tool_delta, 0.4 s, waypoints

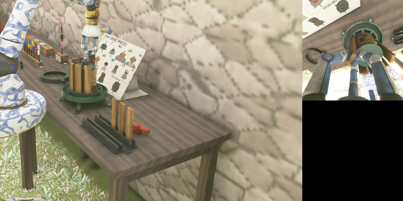R -262 516 1791, -1 100 0, -29 0 -96, 6, tips 0 -14 145, 5 8 142, -5 8 142. Base. Camera 764, 3 39 92, 100 -8 0

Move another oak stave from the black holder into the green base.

R501499515500500501523t500530479i473480473m528480472 B500500500
